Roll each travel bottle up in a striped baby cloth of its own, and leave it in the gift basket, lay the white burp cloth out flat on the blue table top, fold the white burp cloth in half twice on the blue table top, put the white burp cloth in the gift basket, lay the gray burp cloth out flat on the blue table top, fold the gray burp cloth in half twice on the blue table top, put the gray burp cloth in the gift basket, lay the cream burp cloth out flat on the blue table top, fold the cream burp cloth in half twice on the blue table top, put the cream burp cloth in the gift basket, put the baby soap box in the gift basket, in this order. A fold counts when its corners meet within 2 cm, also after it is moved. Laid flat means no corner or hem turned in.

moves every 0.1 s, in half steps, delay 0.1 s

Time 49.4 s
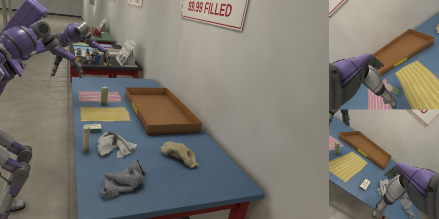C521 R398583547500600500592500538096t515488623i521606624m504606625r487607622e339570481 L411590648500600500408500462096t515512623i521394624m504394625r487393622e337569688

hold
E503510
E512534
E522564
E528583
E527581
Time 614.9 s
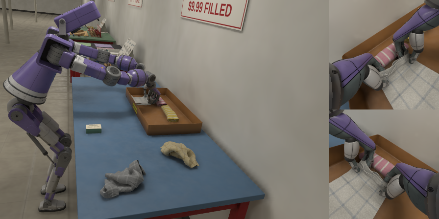C521 R494660697473596508580517557009t515535625i521559625m504559625r488559622e435602626 L486660720485596477402483494010t515466624i521440625m504441625r487441622e396597733

hold
Rt500498500i500502500m500502500r500502500 Lt500503500i500497500m500495500r500496500
Rt500497500i500503500m500503500r500503500 L502500501
Lm500495500
Lm500497501
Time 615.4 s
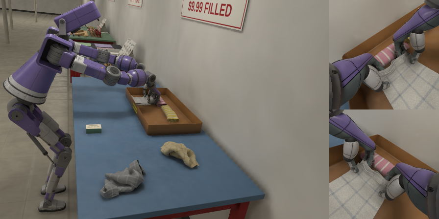C521 R494660697473596508580517557016t515531625i521563625m504563625r488563622e435602627 L486660720485596477402483494018t515469624i521437625m504436625r487436622e397597732

hold
hold
Lm500501500
hold
Lm500501500
Lm500501500
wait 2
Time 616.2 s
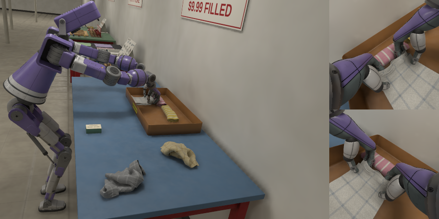C521 R494660697473596508580517557018t515530625i521563625m504563625r488564622e435602627 L486660720485596477402483494019t515470624i521436625m504436625r487436622e397597732

hold
hold
L499500497
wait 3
R502498501t500499500i500501500m500501500r500501500 L504498501t500501500
R506496502 L507496503i500499500m500499500r500499500
R509494504r500501500 L509492504
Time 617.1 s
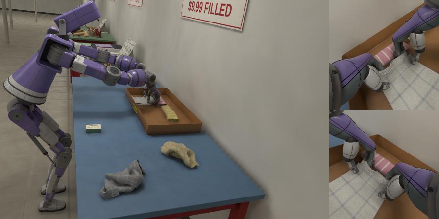C521 R495659697474596508580517557019t515530625i521564625m504564625r488565622e435601627 L487659720485596477402483494019t515470624i521436625m504436625r487435622e397596731

R509494504t500499500i500501500m500501500r500501500 L509492504t500501500
R505492504 L507492503
R504490501t500499500r500501500 L504490501i500499500r500499500
R504488501501502498500 L502488501501500498500
R504488501t500499500i500501500m500501500r500501500 L502488501t500501500m500499500
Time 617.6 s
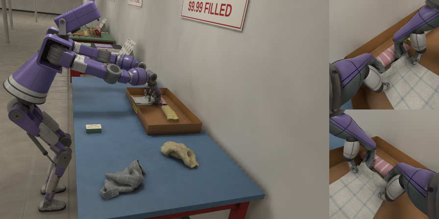C521 R496657697474596508580517557021t514529625i521565625m504565625r488566622e435599629 L488657721485596477402483494021t515471624i521435625m504435626r487434622e398595729

R502488501503500499500 L504488501
R502486501 L504486501499500497500r500499500
R501484498501500498500 L500484500500500496500
R498480499502500494500t501499500m501501500r500501500 L496480500500500494500t500501500i500499500m500499500
R494478498504500495500 L494478498500500494500e485488535
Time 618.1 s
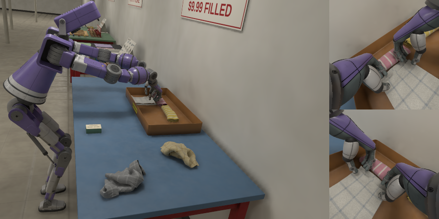C521 R497653698476596510581515557023t514528625i521566625m504566625r488566622e436599626 L489654721487596477401486494023t515472624i521434625m504434626r487433622e397594733

R493478497504500495500i500501500m500501500 L494476498500500494500
R494476498504500495500 L494476498500500494500
R494480498504500495500 L494480498500500496500
L496486499
R498496499
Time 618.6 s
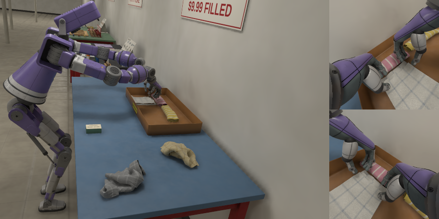C521 R496648697480597513581508557025t515527625i521567625m504567625r488567622e437600619 L488648720493597477401491494024t515473624i521434625m504433626r487433622e393591740

hold
hold
R491498496501502498500t500497500i500502500m500502500r500502500e503500480 L491500496501498496500t500503500i500497500m500497500r500497500
R479498492501504496500e503506463 L479498494500496494500
R472498489504506495500t500495500i500505500m500505500r500505500e502510454 L471496493500494494500t500505500i500495500m500495500r500495500
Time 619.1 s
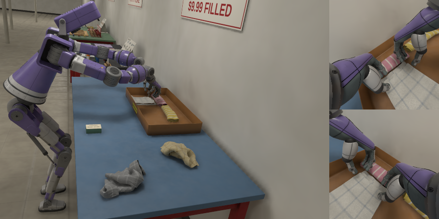C521 R494647696482597514582507556028t515525625i521568625m504568625r488569622e437601615 L486647720495597478401493493029t514475624i521431625m504431626r487431622e391592744

R472496489504506495500t500498500i500502500m500502500r500502500e498512459 L471496491500494494500t501503500i500498500m500498500r500497500
R474498490504506495500t500495500i500505500m500505500r500505500e497512463 L471498491500494494500t501505500i500495500m500495500r500495500
R474498490504506495500t500498500i500502500m500502500r500502500 L471498491500494496500t500502500i500498500m500498500r500498500
R474498490501506496500t500494500i500506500m500506500r500506500 L471496491500494496500t500506500i500494500m500495500r500495500
R474496490501506496500t500498500i500501500m500502500r500502500 L472496489502494494500t500502500i500498500m500498500r500498500
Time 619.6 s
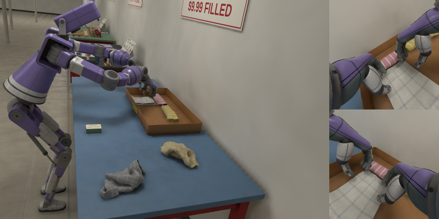C521 R487646694487598518586501552039t515520625i521574625m504574625r488575622e437604605 L478646718502597478401499487040t515481624i521426625m504426626r487425622e383591752

R474498490504506495500t500493500i500506500m500506500r500506500 L474496490502494494500t500506500i500494500m500494500r500494500
R474498490504506495500t500498500i500501500m500501500r500501500 L473496492500494496500t500502500i500498500m500498500r500498500e480496520
R474496490504506495500t500494500i500507500m500506500r500506500 L471498491500494496500t500506500i500494500m500494499r500494500e477494521
R474498490501506496500t500499500i500502500m500501500r500502500 L473498492500494494500t500502500i500498500m500498499r500498500
R479504492501504498500t500494500i500506500m500506500r500507500 L479502492t500506500i500494500m500494500r500494500
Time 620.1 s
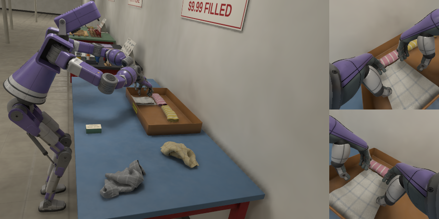C521 R480646691493597522588496547052t515514625i521581625m504580625r487581622e435607598 L471645715508597479402504481053t515487624i521419625m504419625r487418622e377591757

R487508495t500498500i500501500m500502500r500501500 L487508495t500502500i500498500m500498500r500498500
R488512498t500493500i500506500m500506500r500506500 L489510494t500506500i500495500m500495500r500495500
R489510496t500498500i500502500m500502500r500501500 L489510494t500502500i500499500m500498500r500498500
R489510496t500494500i500506500m500506500r500506500 L489512494t500506500i500495500m500495500r500495500
R489510496t500497500i500503500m500503500r500503500 L491512496t500502500i500498500m500498500r500498500
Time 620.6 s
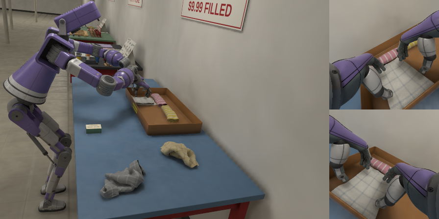C521 R477648690493597522589496546064t515508625i521586625m504586626r487587622e434608596 L468648714509597479402505481064t515493624i521414625m504413625r487413622e376593758

R489512496t500494500i500505500m500506500r500506500 L491510496t500506500i500494500m500495500r500495500
R489510496 L491508496
R494506498 L493506495
R498502499i500501500
hold
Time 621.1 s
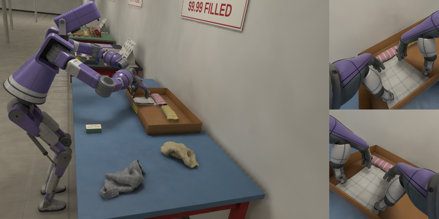C521 R475650689493597522589496546075t515502625i521591625m504592626r487592622e433610595 L466650713509597479402505481075t515498624i522408625m504409625r487408622e375594759

hold
R500502500 L500502500
R498506499 L500506500
R498512499 L498512499
R498512499 L498512499
R498512499 L498512499
R498512499 L498510499
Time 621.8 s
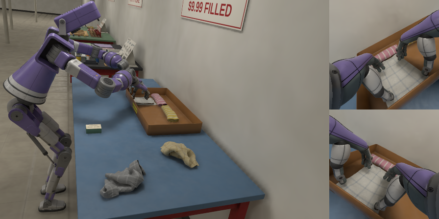C521 R474652689493597522589496546075t515502625i521591625m504592626r487592622e433611595 L466652713509597479402504481075t515498624i522408625m504409625r487408622e375595758

R498510499 L498510499
hold
hold
hold
R500502500 L500502500
R500506500e501496498 L500506500
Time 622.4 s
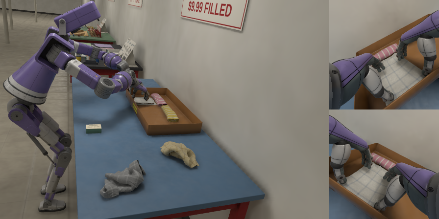C521 R474654689493597522589496546075t515502625i521591625m504592626r487592622e432612595 L466653713509597479402505481075t515498624i522408625m504409625r487408622e374596758

R500510500 L500510500
R500510500 L500512500
R500512500 L500512500
R506510502 L503510503
R507508503 L505508504
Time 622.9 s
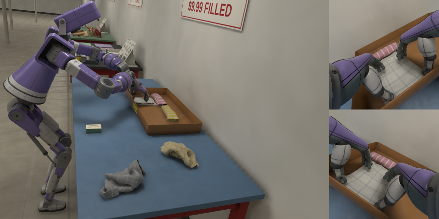C521 R474656689493597522589496546075t515502625i521591625m504592626r487592622e432612595 L466656712509597479402504481075t515498624i522408625m504409625r487408622e374597758

R509508504 L507508503
R509508504 L508508501
R509506504 L507508503
R509506504 L507506503
R509506504t500498500 L507506503
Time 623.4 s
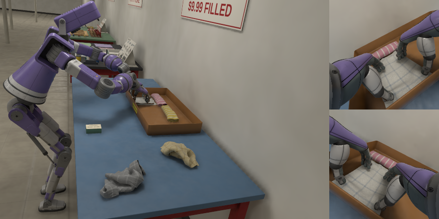C521 R476658690493597522589496546075t515502625i521591625m504592626r487592622e432612597 L468658713509597479402504481075t515498624i522408625m504409625r487408622e376598757

R509506504t501504500i500497500m500498500r500495500 L507506503
R507506505t501511500i500493500m501496499r500494500 L507506503
R507506503t501517500i500490500m501495499 L507506503
R507506503i500492500m500495500r500495500 L505506504
R506504502t500507499i500494500m500494500r500492500 L504506501t500499500
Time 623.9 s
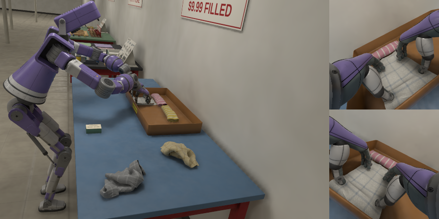C521 R479660691493597522589496546056t516514625i521583625m504588625r487587622e432613599 L470660714508597479402504481075t515499624i522408625m504409625r487408622e377599755

Ri500495500m500493500r500490500
R502500501i500496500m500493500r500491500 L502504501
Ri500497500m500495500r500493500
Ri500498500m500496500r500495500
Rt499499500i500498500
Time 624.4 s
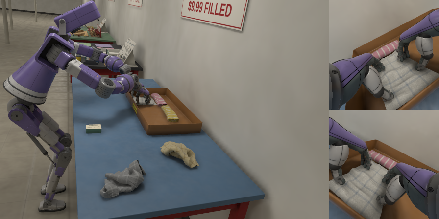C521 R479660691493597522589496546044t516518624i521576625m504578625r487574622e432613599 L470660714508597479402504481074t515498624i522408625m504409625r487408622e377599755

Rm500498500r500498500
R499502502r500498500 L500502500
R499504502i500499500 Lt500501500
R500506500m500499500
R500504500r500499500 L500504500
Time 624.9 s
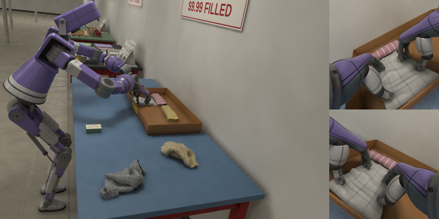C521 R479661692493597522589496546042t515518624i521574625m504575625r487570622e432613599 L470660714508597479402504481074t515498624i522408625m504409625r487408622e377599755

hold
hold
R500504500
Lt499501500
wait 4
Lt498501500
hold
Lt498503500i499498500m500497500r500497500
Ri500501500m500501501r500502500 L502504501
R503504503t500499501i500503500m500502501r500506500 L504504500t498504500i500498500
R505504504t500495500i500507500m500506500r500511500 L504502500t499505500i500497500m500497500r500497500
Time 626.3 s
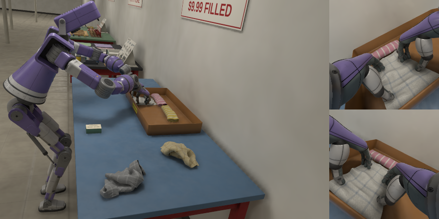C521 R479661692494597522589496546042t515517624i521574625m504575625r487570622e432613600 L470660714508597479402504481079t515500625i521406625m504406625r487406622e377599755

R506502502t500498500i500503500m500504500r500507500 L504502501t499505500i500497500
R506504502t500493500i500506500m500509501r500509500 L506504502t499506499i500496500m500496500r500496500
R507504503t500496500i500502500m500505501r500503500 L506504502t499506499i500497500m500496500r500496500
R507502503t500491500i500506500m499511501r500506500 L506504502t499506499i500497500m500496500r500496500
R506502502t501495500i500501500m499507501r500501500 L506504502t500505499i500497500m500497500
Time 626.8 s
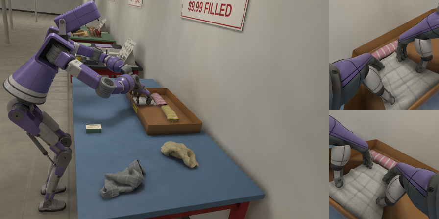C521 R481661692493597522589496546054t515512624i521582625m504580625r487582622e432613601 L472661715508597479402504481092t514508624i521401625m504401625r487400622e378599754

R506504502t500490500i500506500m499512500r500506500 L506502500t500504498i500497500m500497500r500497500
R506504502m500510500 L504502500
Rt500492500m500510500
L502502501
Rt500498500i500499500r500499500 Lt500499500
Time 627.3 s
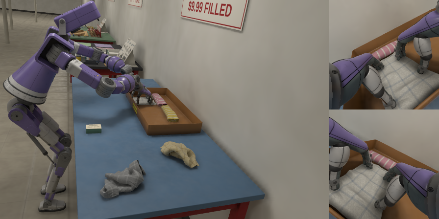C521 R482661693493597522589496546071t515504625i521588626m504593625r487588622e432613602 L473661715508597479402504481096t515513622i521397625m504398625r487397622e379599754

Rt500509500i500496500m500497500r500496500 Lt500497501
Rt500516499i500492500m500494500 Lt500495502
Rt500519499i500491500m500493500 L502504501499500504500t501493502
Ri500492500m500492500r500496500 L502506501497500507500t501493502
Ri500494499m500492500r500493500
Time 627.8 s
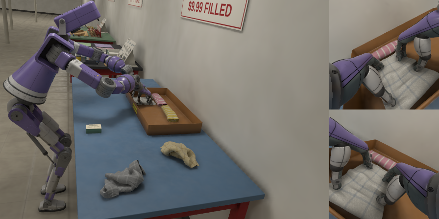C521 R482661693494597522589496546044t516523624i521577625m504586625r488582622e432613602 L473661715506597478402501481094t516506624i521397625m504397625r487397622e379599753

Rt500502500i500496500m500492500r500491500 L500506500t500497500r501500500
Rt500499500i500497500m500493500r500492500
Rr500494500 Lt500500499i500499499m500499500r500499500
Rt499499500m500496500r500496500 L502506501m500498500
Rt499499500r500497500 L504506501t500499500i500499500m500500501r500501500
